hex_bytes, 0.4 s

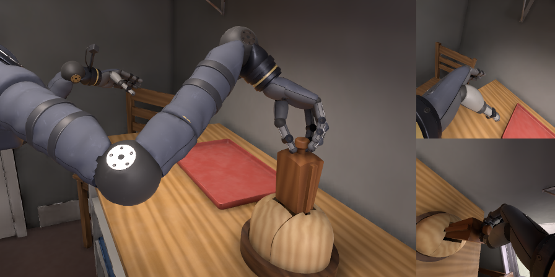R 188 244 623, 15 92 -36, 98 -9 17, 14, tips 15 31 124, 21 58 125, 4 63 125, -13 55 122, -28 58 109. L -253 283 1249, 88 48 5, -2 15 -99, 96, tips 15 12 123, 21 -106 124, 4 -106 125, -13 -107 122, -28 -104 102. Base. Camera 502, 1 35 93, 100 -4 0

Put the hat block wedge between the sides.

8267FF864800800800FFF8008008008008008008027F47F0800800800800800800800800800800800800000800800800800800800800800800800800800800800800800800800
